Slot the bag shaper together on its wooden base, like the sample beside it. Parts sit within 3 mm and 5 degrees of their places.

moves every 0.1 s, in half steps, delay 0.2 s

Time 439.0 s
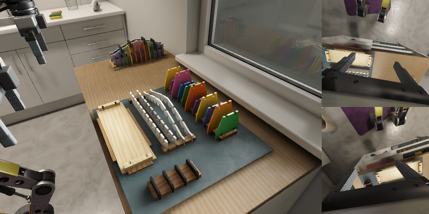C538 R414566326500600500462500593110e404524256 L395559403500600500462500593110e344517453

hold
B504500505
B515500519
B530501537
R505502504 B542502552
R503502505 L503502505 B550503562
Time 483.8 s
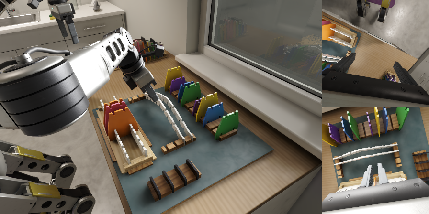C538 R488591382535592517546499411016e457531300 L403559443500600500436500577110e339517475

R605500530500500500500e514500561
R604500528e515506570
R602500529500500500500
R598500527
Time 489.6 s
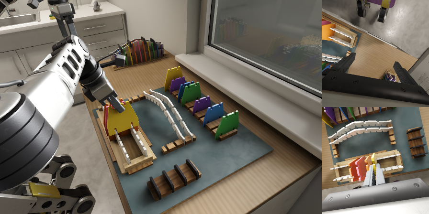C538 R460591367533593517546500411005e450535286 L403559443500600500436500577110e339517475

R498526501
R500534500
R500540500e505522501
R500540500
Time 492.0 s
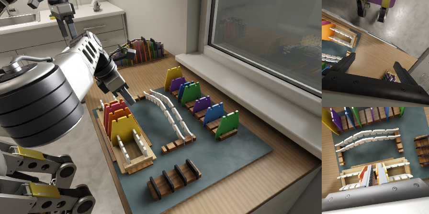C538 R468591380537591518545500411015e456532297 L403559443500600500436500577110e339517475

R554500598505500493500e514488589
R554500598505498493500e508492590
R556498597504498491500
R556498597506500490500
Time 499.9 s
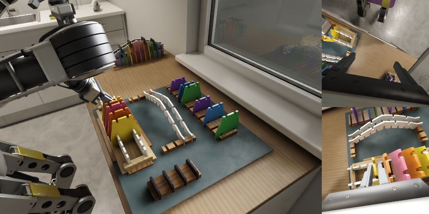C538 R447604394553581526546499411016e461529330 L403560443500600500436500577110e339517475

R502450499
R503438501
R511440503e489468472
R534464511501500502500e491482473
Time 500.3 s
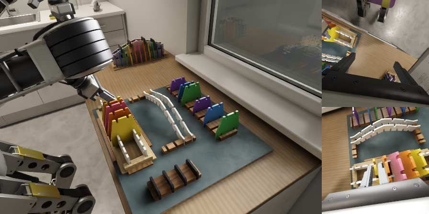C538 R447599394553581527546499411016e460526328 L403559443500600500436500577110e339517475

R558488520499500503500
R581502525498500504500
R594504531498500504500
R599504533499500505500
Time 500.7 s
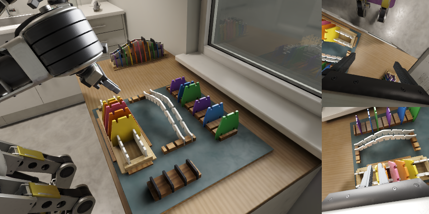C538 R454591396552581526546500411016e458523322 L402559443500600500436500577110e339517475

R601504532499500505500e503508505
R601502532498500504500
R599502533498500504500
R600502535
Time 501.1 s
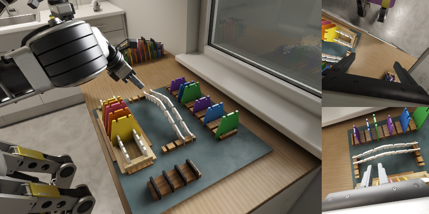C538 R475591403548584525546500411016e460526321 L403559443500600500436500577110e339517475

R600502535499498503500
R599502533498498504500
R599502533498500504500
R595504533498500504500
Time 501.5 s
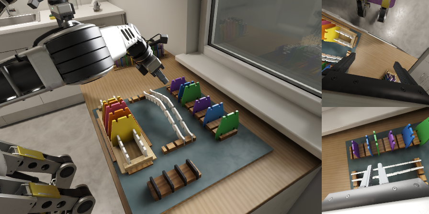C538 R496592410546586523546500411016e461529327 L403559443500600500436500577110e339517475

R588504533498500504500
R567514524
R541524516500500500500
R519530510
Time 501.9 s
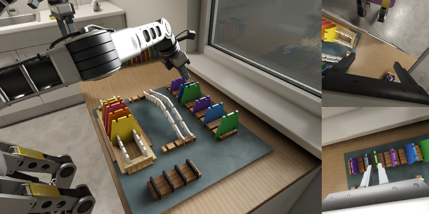C538 R517592417542588521546500411016e461536341 L403559443500600500436500577110e339517475

R506528503
R501518502500500500500
hold
hold
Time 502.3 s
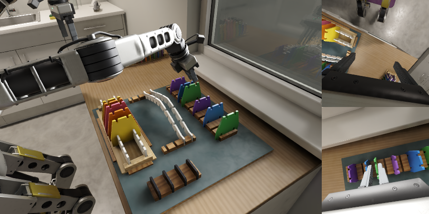C538 R523598419542588521546500411016e460541347 L403559443500600500436500577110e339517475

hold
R497508499
R497518499
R499532498
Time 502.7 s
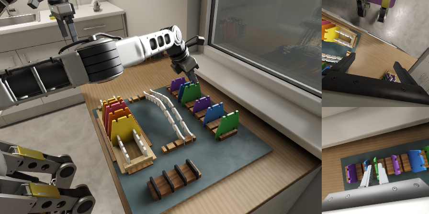C538 R523599419542588521546500411016e460541348 L403559443500600500436500577110e339517475

R500540500
R500536500
R500522500
hold
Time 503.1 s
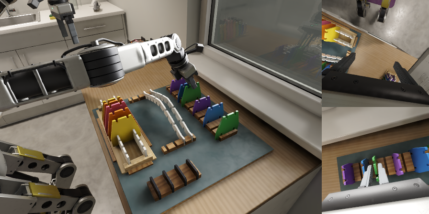C538 R522606419542588521546500411016e460544348 L403559443500600500436500577110e339517475

R500502500
hold
R500500500501500502484
hold
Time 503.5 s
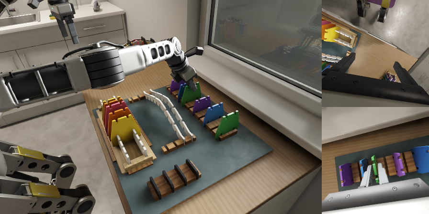C538 R522608419542588521546500411016e460545348 L403559443500600500436500577110e339517475

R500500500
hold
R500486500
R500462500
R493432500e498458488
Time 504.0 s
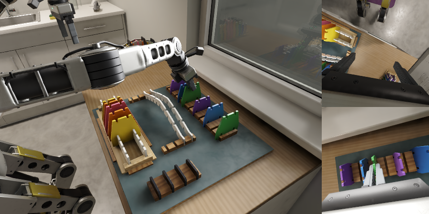C538 R522608419541588522546500411005e460546348 L403559443500600500436500577110e339517475

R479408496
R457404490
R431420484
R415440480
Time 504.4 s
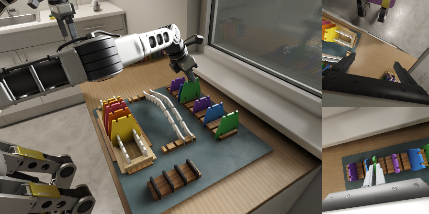C538 R520595418542588522546500411006e460538345 L403559443500600500436500577110e339517475

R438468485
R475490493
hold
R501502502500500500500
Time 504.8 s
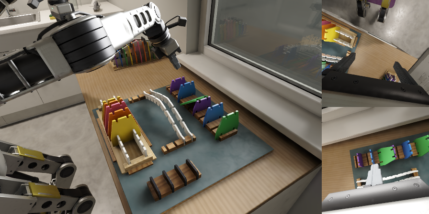C538 R506581415542588522546500411000e460528335 L402559443500600500436500577110e339517475

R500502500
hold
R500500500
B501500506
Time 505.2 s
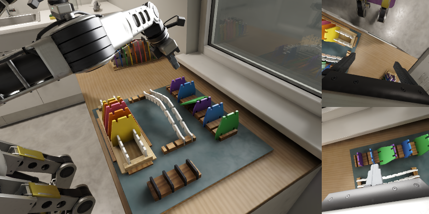C538 R506581415542588522546500411000e460528335 L403559443500600500436500577110e339517475

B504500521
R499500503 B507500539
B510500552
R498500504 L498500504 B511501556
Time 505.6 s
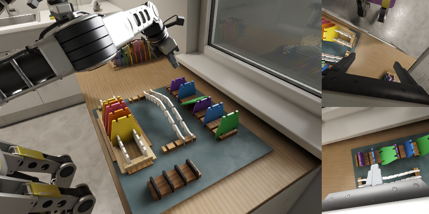C538 R505581419541588523548500412000e461528338 L401559444500600500434500575110e337517475

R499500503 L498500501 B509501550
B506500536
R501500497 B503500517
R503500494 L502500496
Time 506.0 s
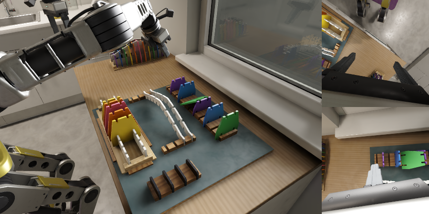C538 R496581447537588529561500421000e466528360 L390559456500600500423500564110e322517476

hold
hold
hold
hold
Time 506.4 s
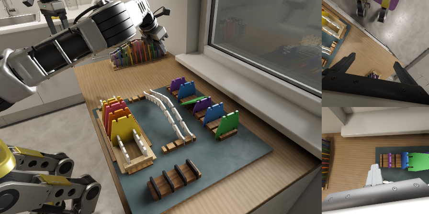C538 R495581452536588530564500423000e467528364 L388559457500600500421500562110e319517475

R505504493500492500540
R513510483498482501540
R523520468498468501540
R532528459498456501540
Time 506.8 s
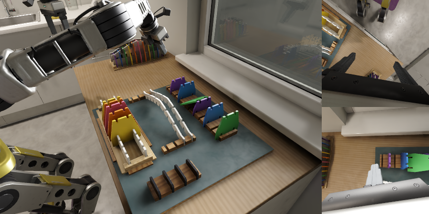C538 R495582450535588531567500425000e467528363 L388559457500600500421500562110e319517475

R538530450496448500540
R539532448496444500540
R538532446496444500540
R538532446496444500540
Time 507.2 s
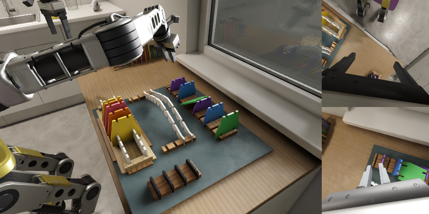C538 R502587441523589539587499451036e471533352 L388559457500600500421500562110e319517475

R538532446497444499540
R537534444497442502530
R537532444496442500500
R537532444496444500500
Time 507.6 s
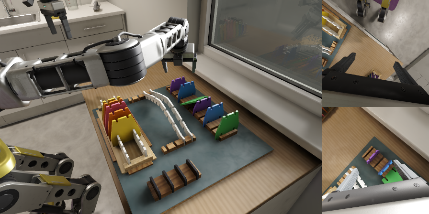C538 R511595429505590542600499491110e473541343 L388559457500600500421500562110e319517475

R537532444496446500500
R536532450497450499500
R527538462497460499500
R516546475497474499500
